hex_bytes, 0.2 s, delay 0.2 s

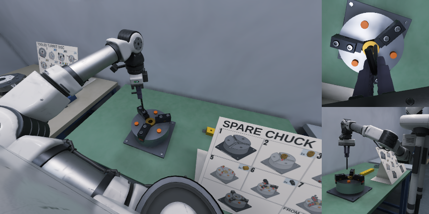R -101 316 407, 0 100 0, -17 0 99, 8. Base. Camera 614, 0 70 72, 100 0 0

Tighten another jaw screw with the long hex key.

8257C381880E7F6307FFF800800800
